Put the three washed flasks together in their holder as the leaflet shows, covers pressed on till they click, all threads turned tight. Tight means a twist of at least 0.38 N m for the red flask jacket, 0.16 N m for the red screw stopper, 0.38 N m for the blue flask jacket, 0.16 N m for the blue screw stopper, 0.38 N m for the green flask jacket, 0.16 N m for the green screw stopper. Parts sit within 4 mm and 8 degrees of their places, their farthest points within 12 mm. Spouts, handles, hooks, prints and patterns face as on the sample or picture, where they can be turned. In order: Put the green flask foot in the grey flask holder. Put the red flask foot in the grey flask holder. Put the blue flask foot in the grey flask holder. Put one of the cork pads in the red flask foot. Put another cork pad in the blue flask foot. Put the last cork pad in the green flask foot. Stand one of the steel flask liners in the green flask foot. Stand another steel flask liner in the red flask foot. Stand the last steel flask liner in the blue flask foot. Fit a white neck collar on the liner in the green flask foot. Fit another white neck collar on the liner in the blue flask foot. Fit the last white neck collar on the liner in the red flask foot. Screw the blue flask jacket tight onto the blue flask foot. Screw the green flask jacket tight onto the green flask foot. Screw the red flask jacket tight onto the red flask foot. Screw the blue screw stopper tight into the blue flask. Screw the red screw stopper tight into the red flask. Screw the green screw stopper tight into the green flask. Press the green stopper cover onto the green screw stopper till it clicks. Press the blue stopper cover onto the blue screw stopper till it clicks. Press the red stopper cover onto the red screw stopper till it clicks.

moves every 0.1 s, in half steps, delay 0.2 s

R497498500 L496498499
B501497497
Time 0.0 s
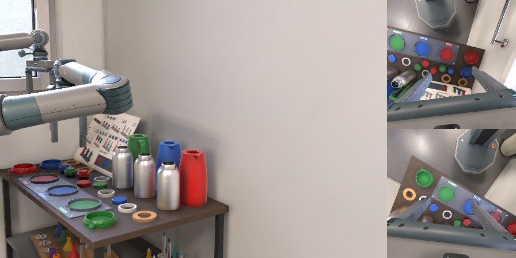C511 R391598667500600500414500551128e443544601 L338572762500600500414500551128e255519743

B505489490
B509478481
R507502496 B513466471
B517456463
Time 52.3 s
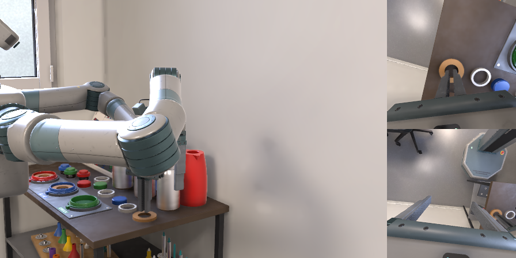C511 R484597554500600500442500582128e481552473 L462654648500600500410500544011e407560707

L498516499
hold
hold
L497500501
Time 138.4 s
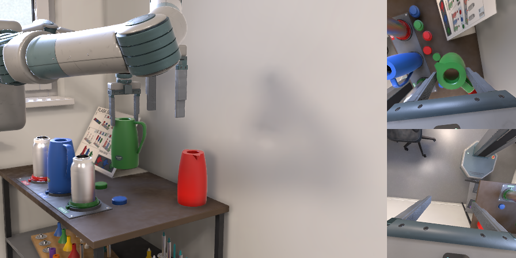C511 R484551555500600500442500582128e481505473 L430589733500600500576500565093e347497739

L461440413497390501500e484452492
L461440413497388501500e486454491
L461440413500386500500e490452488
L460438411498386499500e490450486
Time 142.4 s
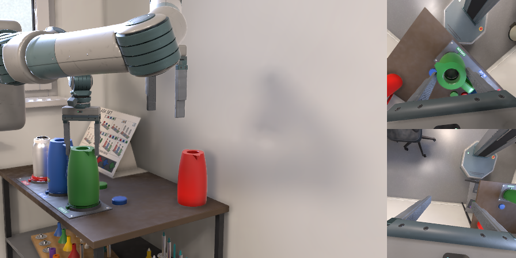C511 R484551555500600500442500582128e481505473 L403608671500600500400500499093e361507737

L498502499500586500500e510482495
L498502499500618500500
L498502499500628500500
L498502499500630500500e517474489
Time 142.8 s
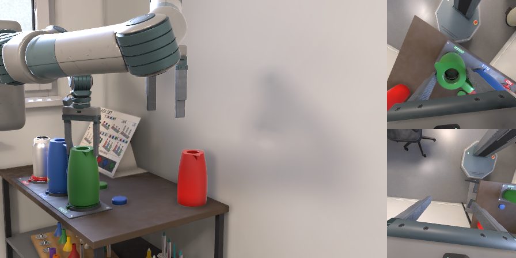C511 R484551555500600500442500582128e481505473 L403608671500600500407500538093e362505736

L498502499500630500500
L496502499500630500500e520468486
L498502499500630500500
L499502497500630500500
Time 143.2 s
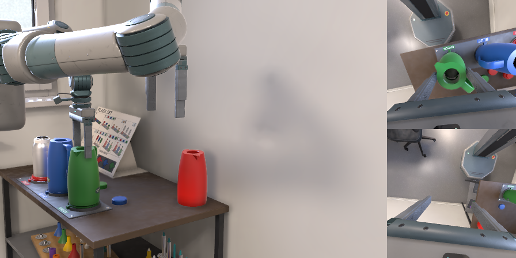C511 R484551555500600500442500582128e481505473 L403608671500600500460500592093e365500735

L499502497500630500500
L497502497500630500500e508496496
L496502499500628500500
L496502499498628499500e497508501
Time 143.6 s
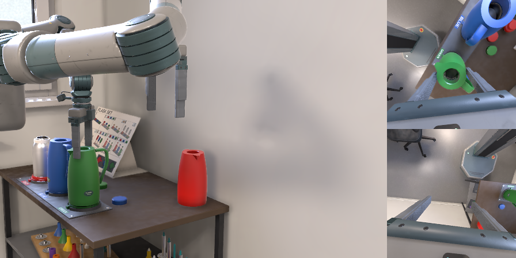C511 R484551555500600500442500582128e481505473 L403609671500600500537500593093e367496733

L496502499498630499500e497508501
L497502497500630500500
L497502497500630500500e502510501
L497502497500630500500
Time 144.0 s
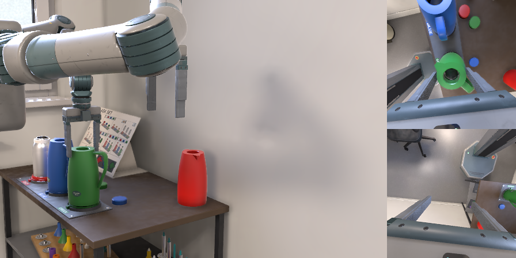C511 R484551555500600500442500582128e481505473 L403609671500600500591500541093e367496733

L496502499498630499500e498506499
L496502499497630501500e497510503
L496502499497630501500
L496502499500630500500
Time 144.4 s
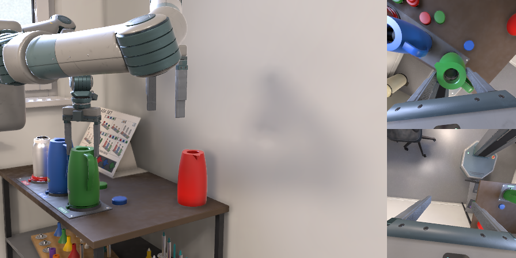C511 R485551555500600500442500582128e481505473 L403609671500600500594500465093e367496733

L496502499500630500500e503502499
L497502497500628500500
L496502499500628500500
L496502499500630500500e503506499
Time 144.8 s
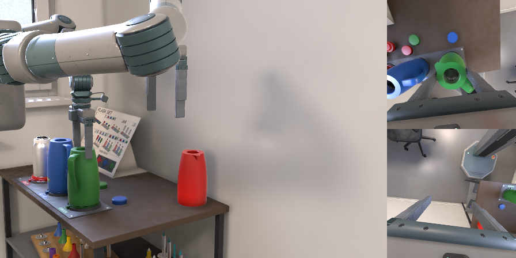C511 R484551554500600500442500582128e481505473 L403609671500600501542501409093e367496733

L496502499500630500500
L496502499499630502500
L496502499499622502500
L496502499500586500500
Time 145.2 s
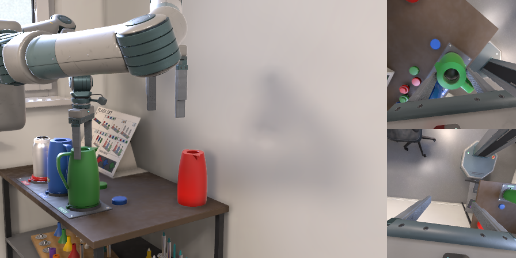C511 R484550555500600500442500582128e481505473 L403609671500600500466500406093e368495733

L496502499500544500500
hold
hold
hold
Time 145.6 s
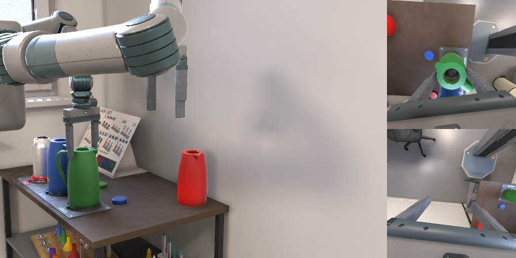C511 R485551554500600500442500582128e481505473 L403609671500600500434500425093e369492731

L496502499500502500531
hold
hold
hold
L496496499e493504506
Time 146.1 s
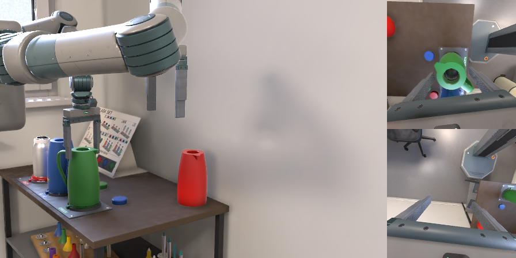C511 R485551555500600500442500582128e481505473 L403610671500600500433500426123e370493731

L496476499e482502508
L497458501500492500500e470498512
L497460501500456500500e472502511
L497476501500416500500
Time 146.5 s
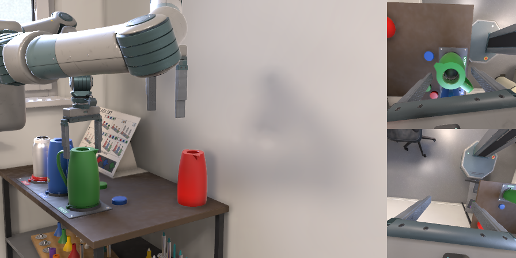C511 R485551555500600500442500582128e481505473 L403606671500600500434500425124e367493732

L498492499500388500500
L497498501500378500500
L497500501500376500500
L497500501501374498500
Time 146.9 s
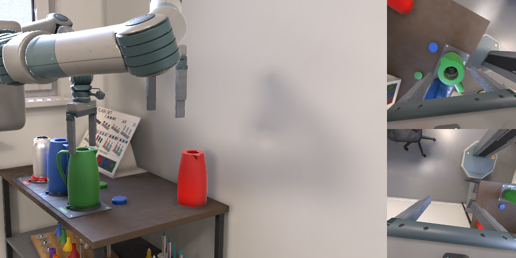C511 R484551555500600500442500582128e481505473 L403603671500600500486500401124e364496734

L497500501501374498500e494520504
L496500499500374500500
L496500499500376500500
L498500499500376500500
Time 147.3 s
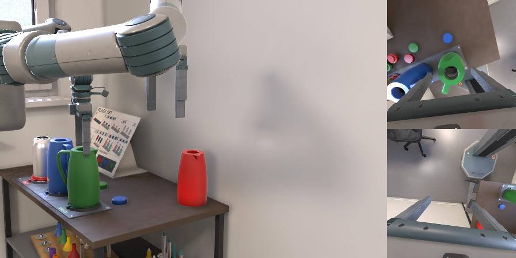C511 R484550555500600500442500582128e481505473 L403604671500600500558500419124e362500736

L498500499500374500500
L497498501500374500500
L496498501500374500500e492520504
L497498501500376500500
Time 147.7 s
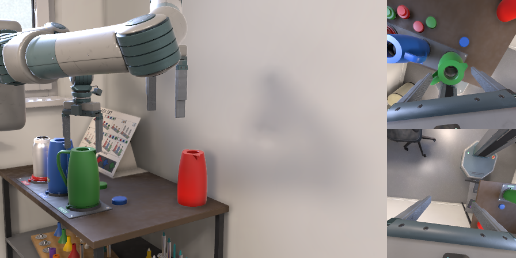C511 R485551555500600500442500582128e481505473 L403604671500600500598500481124e360504737

L498500499500374500500
L498500499500374500500e494516504
L498500499500374500500
L497498501500376500500
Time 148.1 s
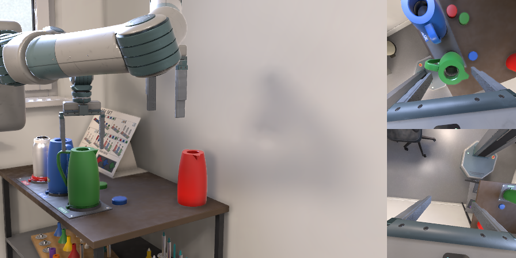C511 R484550555500600500442500582128e481505473 L403604671500600500584501554124e359508738

L496498499500376500500
L496498499500374500500
L498500499500374500500e497516501
L498504499500382500500
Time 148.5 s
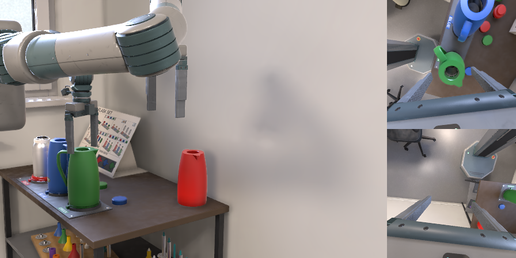C511 R484551555500600500442500582128e481505473 L403603671500600500524500597124e358511738

L497520501500418500500
L496538501500458500500
L496534501500486500500
hold
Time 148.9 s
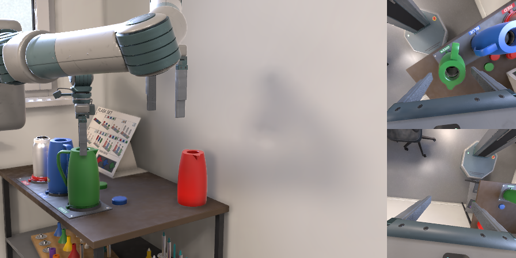C511 R484551554500600500442500582128e481505473 L403607671500600500470500595124e357515739

L498504499
L498500499
hold
L498498499500500500460
L497498501500500500460
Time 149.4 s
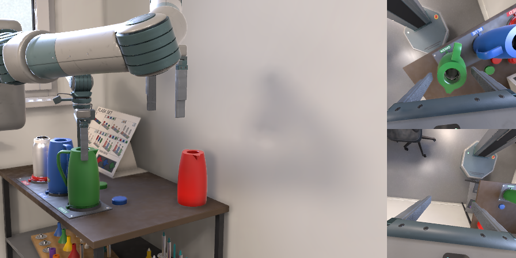C511 R484551555500600500442500582128e481505473 L403609671500600500468500595124e358517739

L497498501500500500460
L498500499500500500490
L498500499500508500490
L498500499501542498490
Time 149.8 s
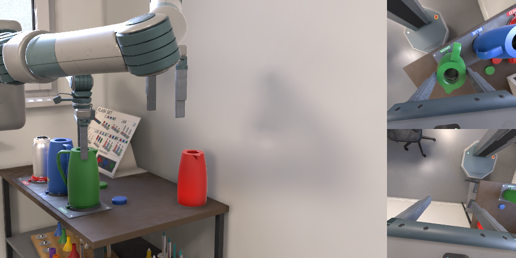C511 R484551555500600500442500582128e481505473 L403609671500600499468500595092e357517739

L498500499501582498500
L498500499501610498500e513478494
L498500499500620500500
L498500499500622500500
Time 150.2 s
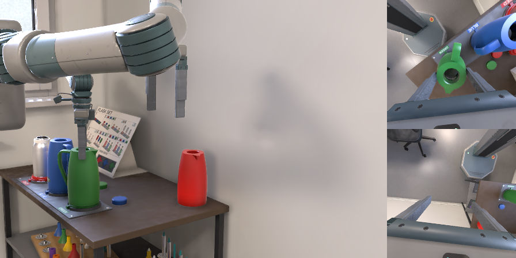C511 R484551555500600500442500582128e481505473 L403609671500600499498501600092e358515738

L498500499500624500500e515476493
L498500499501624498500
L498502499501624498500
L498502499501624498500e515474493
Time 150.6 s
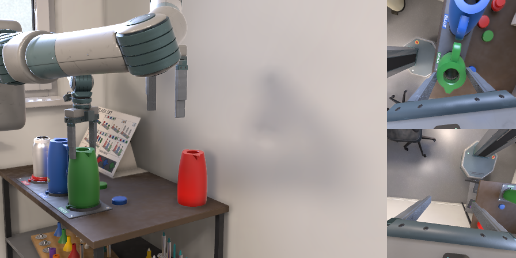C511 R484551555500600500442500582128e481505473 L403609671499600500566501575092e360511738

L498502499501624498500
L498502499501624498500
L498502499501624498500
L498502499499624497500e514470490
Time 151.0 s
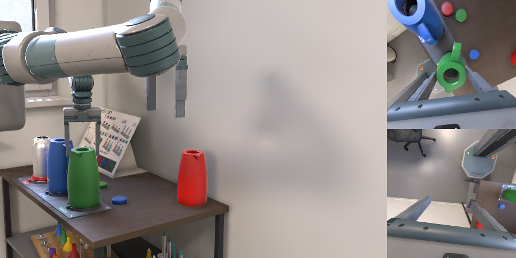C511 R484550555500600500442500582128e481505473 L403609671499600500599501510092e363506736

L499502497498624499500e508486496
L499502497498624499500e499500502
L497502497498624499500
L496502499498624499500e500498500
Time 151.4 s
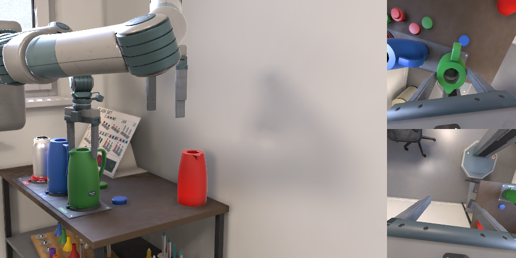C511 R484551555500600500442500582128e481505473 L403610671499600501580501439092e365503735

L496502499498624499500e495510502
L496502499498624499500
L496502499498622499500
L496502499498612499500
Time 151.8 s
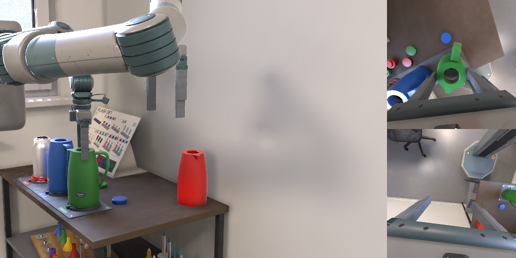C511 R484551555500600500442500582128e481505473 L403610671500600501517501401092e365503735

L496502499497600501500
L498502499497582501500
L498502499499566502500
L498502499499544502500
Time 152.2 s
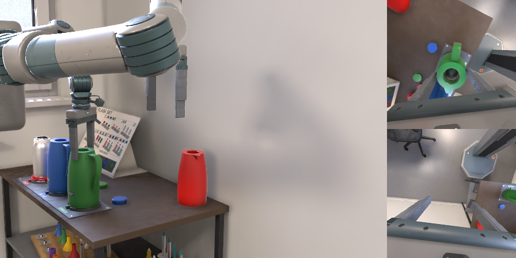C511 R484551554500600500442500582128e481505473 L403610671500600501454501411092e366500734

hold
hold
hold
L496504501498510499500
